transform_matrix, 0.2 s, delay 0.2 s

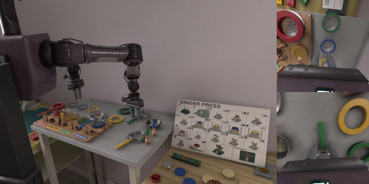R 466 -401 24, 0 0 -100, 44 90 0, 37. L 536 34 113, 0 0 -100, 95 -30 0, 24. Base. Camera -748 -776 636, 91 26 -33, 25 -97 -7
right matrix: -0.899 0.439 0.000 0.466 0.439 0.899 -0.002 -0.401 -0.001 -0.002 -1.000 0.024; gripper: 0.037
left matrix: 0.300 0.954 0.002 0.536 0.954 -0.300 -0.005 0.034 -0.004 0.003 -1.000 0.113; gripper: 0.024
base: 0.000 0.000 0.000

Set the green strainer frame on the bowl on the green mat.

right matrix: -0.900 0.436 0.000 0.467 0.436 0.900 -0.002 -0.401 0.000 -0.002 -1.000 0.016; gripper: 0.006
left matrix: 0.300 0.954 0.002 0.536 0.954 -0.300 -0.004 0.034 -0.004 0.004 -1.000 0.113
